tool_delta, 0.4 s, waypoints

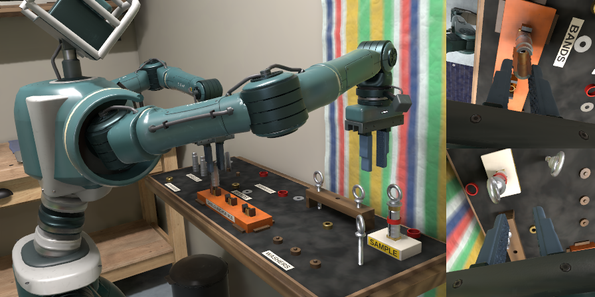R 280 281 864, -1 100 0, -88 -1 -47, 30. L -51 361 1188, 0 100 0, 88 0 48, 21. Base. Camera 484, -2 25 97, 100 8 0

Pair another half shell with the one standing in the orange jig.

R500500500 L503501502500500500497 B500500500
